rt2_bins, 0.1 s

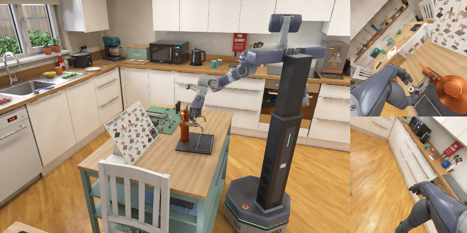R 330 -405 255, 0 0 -100, 100 0 0, 96, tips 15 -12 123, 21 106 124, 4 106 125, -13 107 122, -28 104 102. L 54 587 234, -2 0 -100, 66 -75 -1, 33, tips 15 -23 125, 24 -70 125, 6 -72 125, -10 -40 62, -22 -39 57. Base. Camera -1194 1184 877, 85 -32 -42, -35 -94 0

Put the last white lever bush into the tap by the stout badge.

0 128 128 128 128 128 128 0 128 128 128 128 128 128 128 128 128 128 128 128 128 128 128 128 128 131 128 128 128 169 128 128 128 127 128 128 128 128 128 128 128 128 128 128 128 128 128 128
